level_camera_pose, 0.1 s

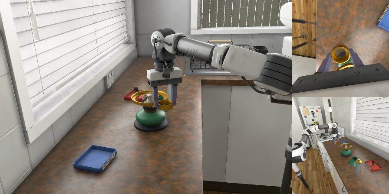R 52 368 897, 0 100 0, -97 0 -25, 54. Base. Camera 513, -1 36 93, 100 4 0
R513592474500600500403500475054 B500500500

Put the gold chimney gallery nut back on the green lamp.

R511589478500600500425500434042
